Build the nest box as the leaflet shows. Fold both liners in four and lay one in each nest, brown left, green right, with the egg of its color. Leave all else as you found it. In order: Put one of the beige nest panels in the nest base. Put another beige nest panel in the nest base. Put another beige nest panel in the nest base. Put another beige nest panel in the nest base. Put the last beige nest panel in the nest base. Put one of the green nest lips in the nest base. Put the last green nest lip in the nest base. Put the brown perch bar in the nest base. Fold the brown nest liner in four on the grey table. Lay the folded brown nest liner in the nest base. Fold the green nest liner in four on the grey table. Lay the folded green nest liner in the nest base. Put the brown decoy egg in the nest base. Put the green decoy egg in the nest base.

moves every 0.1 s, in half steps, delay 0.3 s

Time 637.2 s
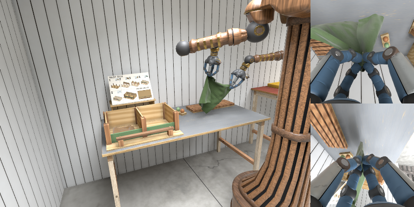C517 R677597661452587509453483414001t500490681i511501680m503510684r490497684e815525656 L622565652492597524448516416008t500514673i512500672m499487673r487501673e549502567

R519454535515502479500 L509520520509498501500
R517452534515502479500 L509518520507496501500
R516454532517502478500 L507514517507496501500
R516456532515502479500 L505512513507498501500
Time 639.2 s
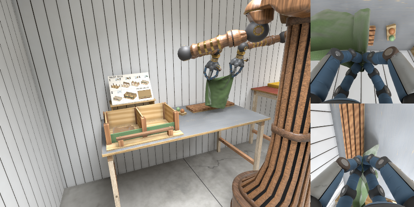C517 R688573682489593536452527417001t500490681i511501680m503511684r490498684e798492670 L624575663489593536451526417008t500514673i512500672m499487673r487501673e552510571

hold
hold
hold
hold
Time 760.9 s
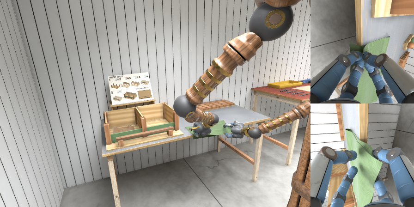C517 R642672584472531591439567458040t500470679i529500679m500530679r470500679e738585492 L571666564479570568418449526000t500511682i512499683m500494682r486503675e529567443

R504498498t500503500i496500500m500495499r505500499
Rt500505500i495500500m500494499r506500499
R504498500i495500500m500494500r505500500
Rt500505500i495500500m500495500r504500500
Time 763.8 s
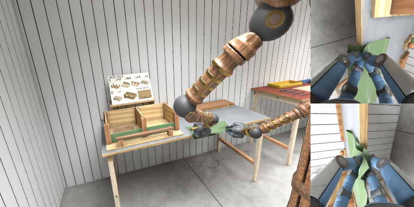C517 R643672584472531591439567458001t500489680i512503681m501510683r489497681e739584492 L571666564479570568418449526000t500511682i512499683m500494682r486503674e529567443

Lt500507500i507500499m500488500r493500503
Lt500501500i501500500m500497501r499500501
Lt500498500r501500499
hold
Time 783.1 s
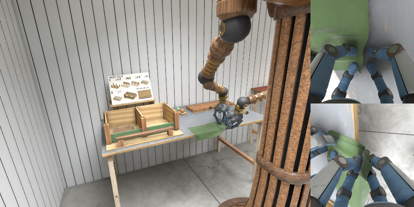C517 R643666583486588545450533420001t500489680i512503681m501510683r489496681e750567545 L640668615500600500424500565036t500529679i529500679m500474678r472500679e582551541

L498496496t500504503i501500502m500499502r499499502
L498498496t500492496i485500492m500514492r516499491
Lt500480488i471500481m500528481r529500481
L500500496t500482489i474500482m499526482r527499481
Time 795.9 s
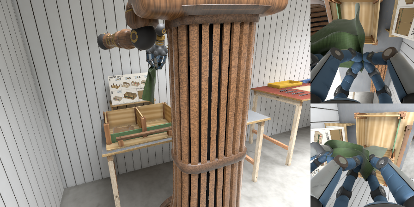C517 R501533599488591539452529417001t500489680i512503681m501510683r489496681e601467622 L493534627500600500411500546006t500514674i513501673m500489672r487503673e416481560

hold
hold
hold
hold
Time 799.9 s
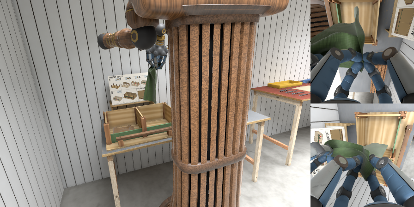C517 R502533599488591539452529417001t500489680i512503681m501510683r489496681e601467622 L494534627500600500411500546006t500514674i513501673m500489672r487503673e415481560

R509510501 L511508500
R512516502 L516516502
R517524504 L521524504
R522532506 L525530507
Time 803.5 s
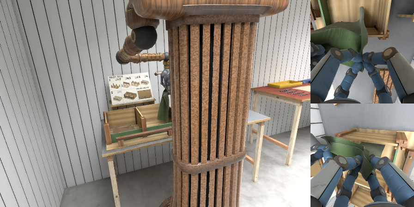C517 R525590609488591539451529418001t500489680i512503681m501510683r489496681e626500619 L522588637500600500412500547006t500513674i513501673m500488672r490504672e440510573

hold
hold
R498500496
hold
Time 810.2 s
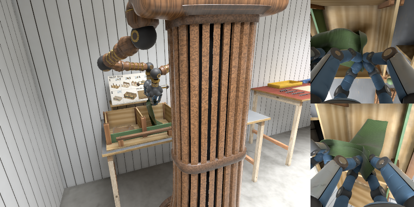C517 R487608598488591539451529418001t500489680i512503681m501510683r489496681e585518617 L482606625500600500412500547006t500513674i513501673m500488672r490504672e412517551

R477518492 L475518493
R476518495498500501500 L474518494e491502489
R475518493 L474518494
R477518492 L475518493
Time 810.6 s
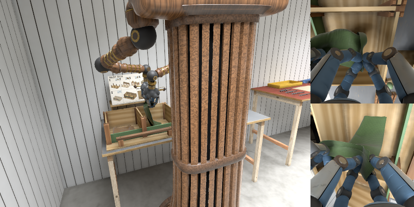C517 R481612596489592538451528417001t500489680i512503681m501510683r489496681e579521615 L475611624500600499412500547006t500513674i513501673m500488672r490504672e409519547

R480518493498500501500 L475518493
R483518496 L478518494
R488520498498500501500 L485520495
R494522496 L490522498
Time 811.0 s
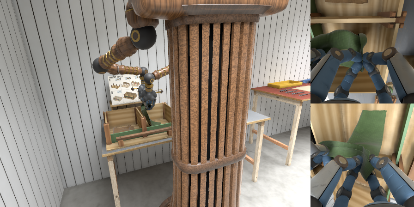C517 R475617595489592537451527417001t500489680i512503681m501510683r489496681e573524613 L469615623500600499412500547006t500513674i513501673m500488672r490504672e406520543

R500522500497498499500 L497522499
R504524500 L502524499
R508524503498500501500 L505524502
R510522502498500501500e504506498 L508524503
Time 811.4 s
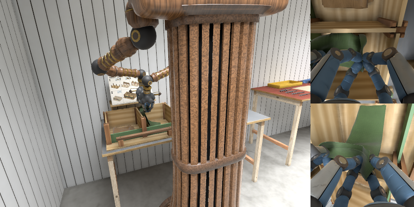C517 R472622595489593536451526417001t500489680i512503681m501510683r489496681e571527611 L465620622500600499412500547006t500513674i513501673m500488672r490504672e405523541

R510518502497500499500 L510522502503500501500
R507516501 L507518501
R506514500498500501500 L506512500
R504508498 L504508500
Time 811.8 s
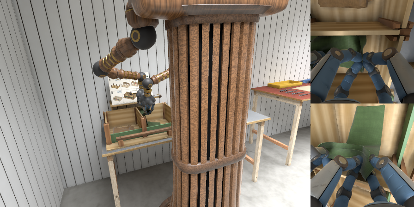C517 R473627595490593534452525416001t500489680i512503681m501510683r489496681e571529610 L465626623500600499412500547006t500513674i513501673m500488672r490504672e407526541

R504504498 L504504500
L504502498
R504500498
hold
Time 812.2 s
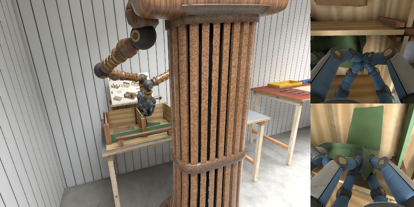C517 R473630596490594533452524416001t500489680i512503681m501510683r489496681e572530610 L466629623500600500412500547006t500513674i513501673m500488672r490504672e409528542

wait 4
L506498498
hold
hold
hold
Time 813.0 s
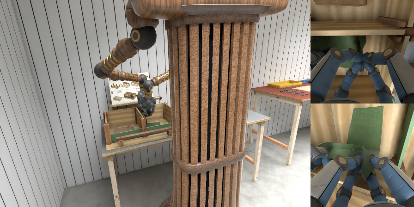C517 R474631596490594533452524416001t500489680i512503681m501510683r489496681e572530610 L466630623500600500412500547006t500513674i513501673m500488672r490504672e409528542

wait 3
R504496498 L502496499
L504494500
R506492500 L506490500500502500500e505492511
R511486500 L508486499500506500500
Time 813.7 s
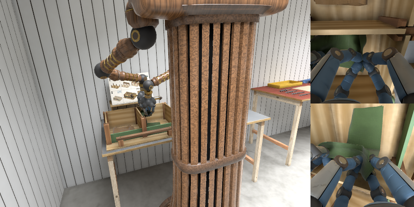C517 R474631596490594533452524416001t500489680i512503681m501510683r489496681e572530610 L467630623500600500412500547006t500513674i513501673m500488672r490504672e409528542

R513478501 L511478500500508500500
R518472501503500501500 L516472502500510500500
R522466501 L520464502500512500500
R525462502504500500500 L522460501500514500500
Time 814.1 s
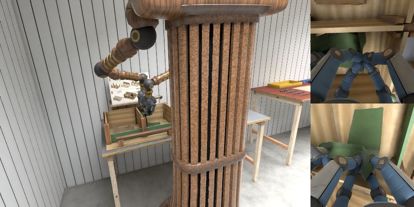C517 R475629596490594533452524416001t500489680i512503681m501510683r489496681e573529610 L468628623500600500413500550006t500513674i513501673m500488672r490504672e408527543

R526458504 L525458502500518500500
R528458504503502501500e520472516 L525458502498518501500
R530458505e521472515 L527458502498518501500
R532460504502500499500 L529458503500520500500
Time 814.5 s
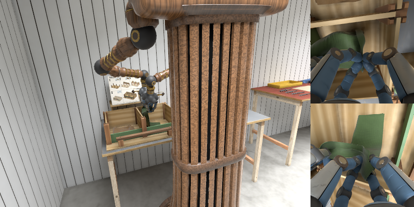C517 R479621597489593535452526416001t500489680i512503681m501510683r489496681e577526613 L472620624500600500419500558006t500513674i513501673m500488672r490504672e408523544

R532462504502500499500 L532460504500522500500e512474523
R535464505 L534462503500522500500e515474526
R535466507502500499500 L535464505500522500500e517478525
R535466507 L536464504500524500500
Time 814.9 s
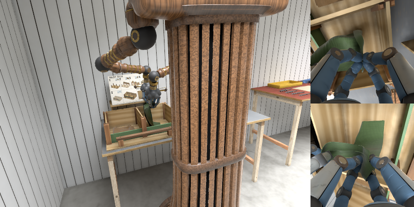C517 R486611598489592537451527417001t500489680i512503681m501510683r489496681e584519617 L478610625500600500430500571005t500513674i513501673m500489672r490504672e410516549

R537466506 L538466503500524500500
R537466506500500500500 L535466505500524500500
R536466504 L535466505500524500500
R536466504 L536466502500524500500
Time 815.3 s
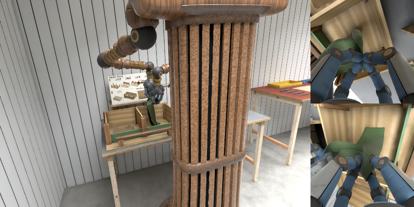C517 R493605600489592538451528417001t500489680i512503681m501510683r489496681e590516618 L485604626500600500442500581005t500513674i513501673m500489672r490504672e412512553

R535468505502500499500 L534468503500524500500
R533472506 L534470503500524500500
R533474506 L532474504500522500500
R532476504 L531476502500522500500e522482521
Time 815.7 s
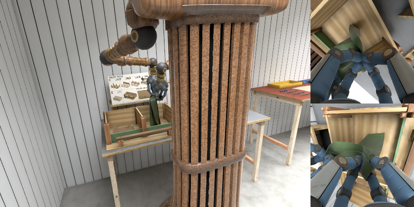C517 R501598601488592538451528417001t500489680i512503681m501510683r489496681e598511620 L492596627500600500458500591005t500513674i513501673m500489672r490504672e416508557

R532478504 L529478503500522500500
R530480505502502499500 L529478503500522500500
R529480503 L529480503500522500500
R529480503500500500500e530480500 L528480504500520500500
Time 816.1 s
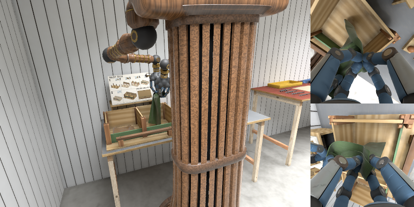C517 R508592603488591539451529417001t500489680i512503681m501510683r489496681e606507621 L499591629500600500474500597005t500513674i513501673m500489672r490504672e420505562

R529480503e535478500 L528480504500520500500
R528482504e532482499 L528480504500520500500
R525484502502500499500 L524482501500518500500
R522486500 L520484500500516500500
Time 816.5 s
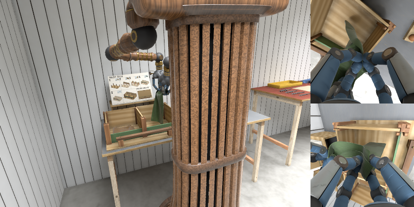C517 R514588604488591540451529418001t500489680i512503681m501510683r489496681e613503621 L505587630500600500490500599005t500513674i513501673m500489672r490504672e424502565

R515488500 L513488499500512500500
R510492498 L508492499502506499500
R506494498 L504496498502504499500
hold
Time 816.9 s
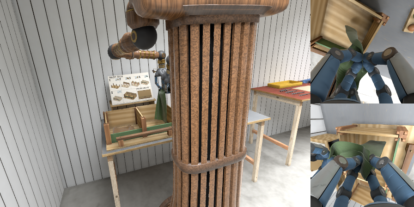C517 R519585605488591540451530418001t500489680i512503681m501510683r489496681e618500621 L511583630500600499503501600005t500513674i513501673m500489672r490504672e428500568

L499498498
hold
hold
hold
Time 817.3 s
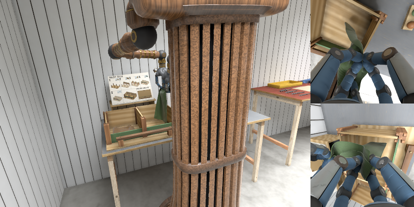C517 R520584606488591540451530418001t500489680i512503681m501510683r489496681e620499621 L512583630500600500505500600005t500513674i513501673m500489672r490504672e428500568

hold
hold
hold
hold
hold
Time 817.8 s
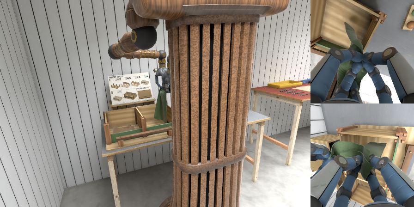C517 R520584606488591540451530418001t500489680i512503681m501510683r489496681e620499621 L512583631500600500505500600005t500513674i513501673m500489672r490504672e428500568

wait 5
L497498499500498500500
L497498499500496496500
R498498496501500497500 L497500497501494493500
R496498495501500493500 L495500498502490488500
R493498494502500490500 L493498499500486485500e477516482
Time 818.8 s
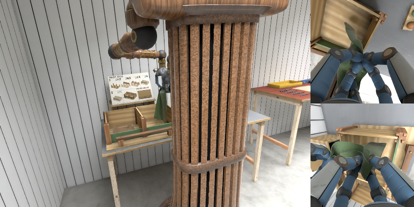C517 R520584606488591540451530418001t500489680i512503681m501510683r489496681e620499621 L512583631501600500505500600005t500513674i513501673m500489672r490504672e428500568

R493498494502502488500 L492500497500482480500
R494498496503502488500 L492500497501480478500
R493498494503500486500 L492502497502478475500
R493498494504500483500 L494500496502478475500
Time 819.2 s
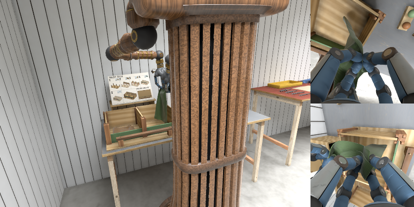C517 R520584606493591542453534419001t500489680i512503681m501510683r489496681e616498621 L511583631510599501496500600005t500513674i513501673m500489672r490504672e424502565

R494498496504500483500 L494502496502478475500
R494496496505500485500 L495502498502476473500
R496498495505500485500 L495500498500476474500e473546457
R496498495505500485500 L494500496500478474500
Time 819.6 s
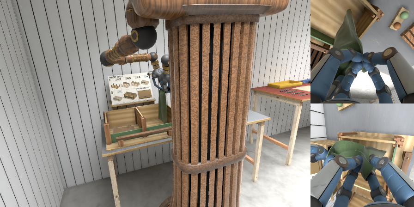C517 R519584605503590544457541420001t500489680i512503681m501510683r489496681e606497623 L510583631527596505480501598005t500513674i513501673m500489672r490504672e416510557

R496498495504500483500e450484500 L494502496500480474500
R494498496505500485500e445468499 L497502497497480473500
R494498496505500485500e447466498 L497500497495482472500
R494498496505500485500e448474496 L497502497495482472500e494548459
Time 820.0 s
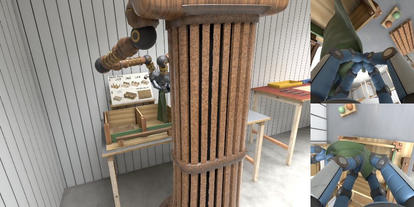C517 R518584605513588546462548421001t500489680i512503681m501510683r489496681e596495623 L510584631544589511463506593005t500513674i513501673m500489672r490504672e409520547

R497498497505500485500e449474493 L496502500495482472500
R497500497505502485500e451478492 L497502499492484471500i469499477
R496500495503500488500e453478492 L497504497492484471500
R497500497503500488500e455478491 L495502498493484473500t500480486
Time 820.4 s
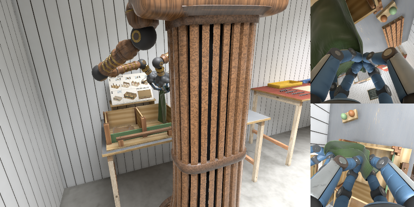C517 R517583604523584550468555423001t500489680i512503681m501510683r489496681e584489622 L509584631560578516453519586005t500513674i513501673m500489672r490504672e406531537

R497498497503500488500e456480488 L497502499493484473500
R497496497503500488500e453478485 L499500498493484473500
R498500496502500490500e462480488 L501504497492486477500
R501498497503500492500e469484489 L499500498494488481500
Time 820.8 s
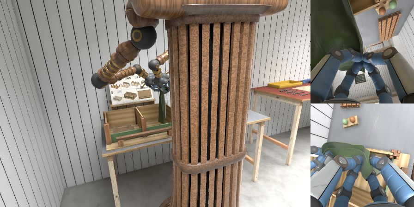C517 R516584604532579552473560424001t500489680i512503681m501510683r489496681e573484620 L508584631574565519449534579005t500513674i513501673m500489672r490505672e406542527

R501498497502500495500 L501502497496492484500m500530477
R501500497500500496500 L502500499498496490500
L502498499500498496500
L502498499499498498500
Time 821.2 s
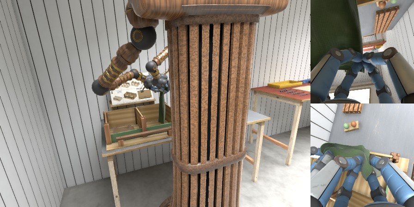C517 R515583604537576554478564426001t500490680i512503681m501510683r489496681e564479617 L507584631581553524448547571005t500513674i513500673m500489672r490505672e409552519

hold
hold
hold
hold
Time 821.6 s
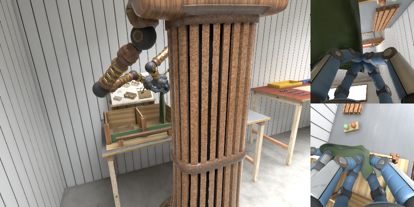C517 R515584604538575554479564426001t500490680i512503681m501510683r489496681e563480617 L507584631583550525449550570005t500513674i513500673m500489672r490505672e410555517

hold
hold
hold
hold
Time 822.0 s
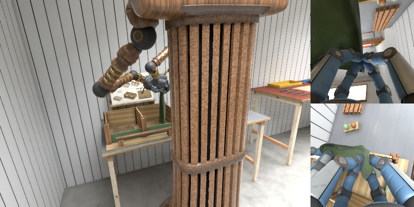C517 R515584604538575554479564426001t500490680i512503681m501510683r489496681e563480617 L507584631583550525449550570005t500513674i513500673m500489672r490505672e410555517

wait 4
R504498498
L504498498
R504498500 L506498500
R507498501 L507498501
R510498502 L510498502
R510496504 L510496504
R510496504 L512496503
R513496505 L512496503
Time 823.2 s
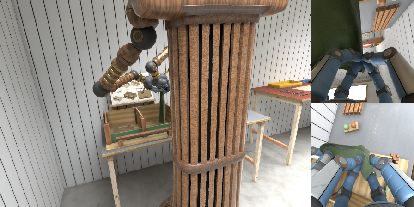C517 R515584604538575554479564426001t500490680i512503681m501510683r489496681e563479617 L508584632583550525449550570005t500513674i513501673m500489672r490505672e410555517

R513496505 L515496505
R513496505 L516496506
R514496507 L513496505
R514496507 L511496506
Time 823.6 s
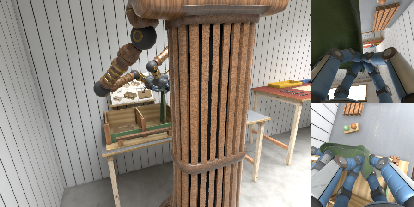C517 R517583606538575554479564426001t500490680i512503681m501510683r489496681e566479618 L510584633583550525449550570005t500513674i513501673m500489672r490505672e411554519

R513496505e507490501 L513496505
R512496503 L513496505
R510498504 L512496503
R509502505 L510500504
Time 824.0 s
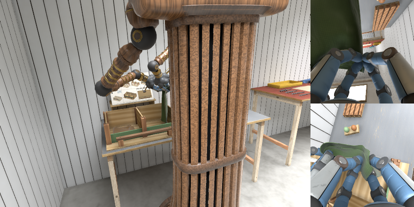C517 R520582608538575554479564426001t500490680i512503681m501510683r489496681e569477618 L513583635583550525449550570005t500513674i513501673m500489672r490505672e412554522

R506504504 L508502503
R505506502 L505504502
R503508501 L504506500
R500508500 L502508499
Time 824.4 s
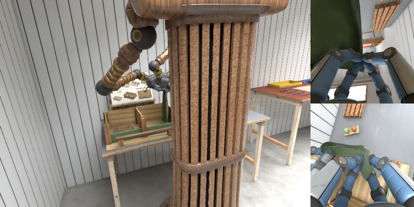C517 R521583609538575554479564426001t500490680i512503681m501510683r489496681e570476619 L514583636583550525449550570005t500513674i513501673m500489672r490505672e413554523

R497508497 L497508499
R494508496 L495508498
R491508495 L491508495e498500501
R489506494 L489508494e495498498
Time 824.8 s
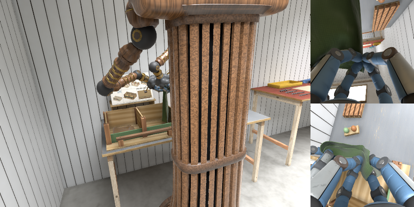C517 R521585609538575554479564426001t500490680i512503681m501510683r489496681e570478619 L514585637583550525449550570005t500513674i513501673m500489672r490505672e414554523

R486506493 L484506494
R483506492 L484506494
R485508491 L486506493
R486508493 L485506491
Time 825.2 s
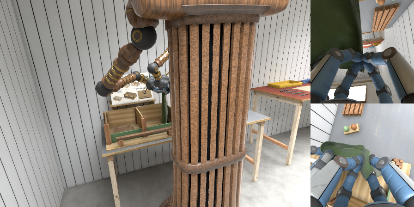C517 R518586609538575554479564426001t500490680i512503681m501510683r489496681e567480618 L512587636583550525449550570005t500513674i513501673m500489672r490505672e413555522

R484508494501500502500 L483508492
R482508493 L482508493499500503500
R482510493499500503500 L482508493500500504500
R483510492 L483508492500500504500
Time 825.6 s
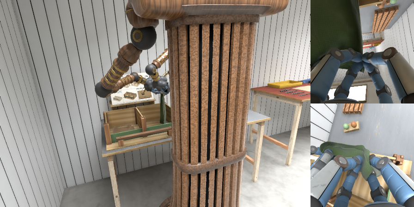C517 R514589607538575554479564426001t500490680i512503681m501510683r489496681e564482617 L508589635583550525449550570005t500513674i513500673m500489672r490505672e413556519

R491506493 L491506495
hold
hold
hold
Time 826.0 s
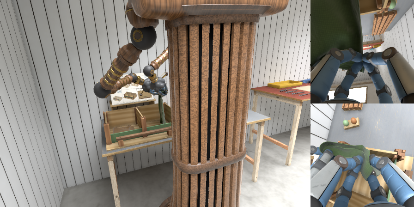C517 R510591606538576554478563426001t500490680i512503681m501510683r489496681e560485616 L503591633582552525448549570005t500513674i513500673m500489672r490505672e411556517

hold
hold
hold
R492504497501500502500e490500496 L493504494499500503500
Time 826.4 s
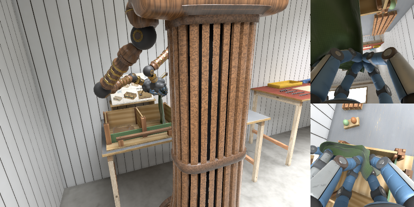C517 R510591606537576554478563426001t500490680i512503681m501510683r489496681e560485616 L503591634582552525448549570005t500513674i513500673m500489672r490505672e411556517

R484510494 L483510492
R481512491499500503500 L479512491500500504500e491492499
R480512489 L479512491498500505500
R482514493499500503500 L480512493498500505500
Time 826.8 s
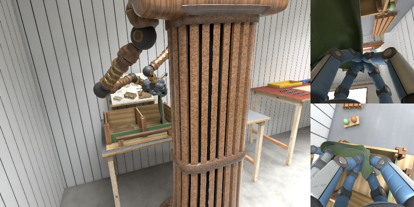C517 R508592606537576554478563426001t500490680i512503681m501510683r489496681e559485615 L502592633581553525447549570005t500513674i513500673m500489672r490505672e411556517

R482516493500500504500 L482514493499500507500
R482518493498500505500 L483516492497500508500
R482518493 L483518492496500510500
R483520492498500505500 L482518493496500510500
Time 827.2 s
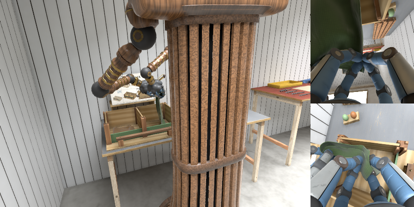C517 R504595604536577553477563426001t500490680i512503681m501510683r489496681e555488614 L497595632579556524445547569005t500513674i513500673m500489672r490505672e409555515

R483520492498500505500 L482518493498500510500
R482520494498500505500 L482520494498500510500
R482520493498500505500e486512493 L484520494497500512500e491482508
R483520492498500505500 L483520492497500512500e491482508
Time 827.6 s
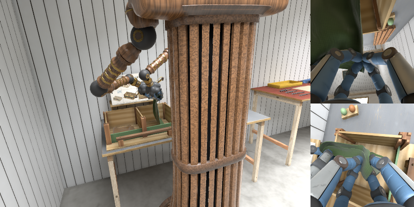C517 R499600603534579552475561425001t500490680i512503681m501510683r489496681e553492613 L492600630575562523442545568005t500513674i513500673m500489672r490505672e407553515

R483520492498500505500 L482520493498500510500e494486507
R484522494498500505500 L482520493496500510500e495488509
R485520495498500505500 L484520494497500512500e496488510
R487520495498500505500 L487520495497500514500
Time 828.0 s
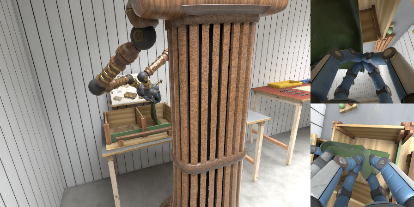C517 R494605602531580551473559424001t500489680i512503681m501510683r489496681e550495611 L487605629570568521439542567005t500513674i513500673m500489672r490505672e405550515

R486520493496500506500 L487520495495498515500
R486522493496500506500 L489520494495498513500
R487522495497500508500 L489520494495498513500
R487522495497500508500 L487520495494500516500
